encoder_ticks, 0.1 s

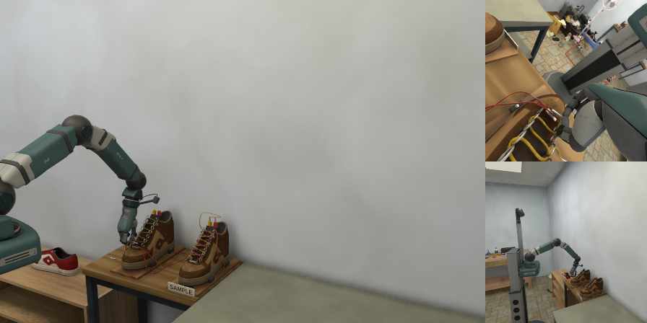R joints -10 60 77 66 171, 571 84 102, 20 14 -97, -92 -30 -23, 0, tips 18 39 106, 20 52 108, 7 44 65. Torso joints 750. Camera -510 -1370 876, 74 62 -25, 64 -77 0
1929,2735,2930,2798,3990,0,18,39,106,20,52,108,7,44,65,750

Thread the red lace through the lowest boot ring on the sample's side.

1937,2766,2880,2822,3992,0,18,42,105,20,49,106,7,44,65,750
